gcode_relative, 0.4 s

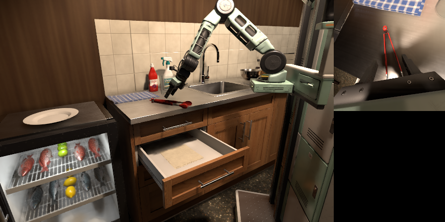R 772 -43 355, 56 -13 -82, -23 -97 0, 68. Camera 478 1006 617, 27 -91 -32, -96 -28 -3

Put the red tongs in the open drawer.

G91 G1 X15.9 Y-4.1 Z-38.3
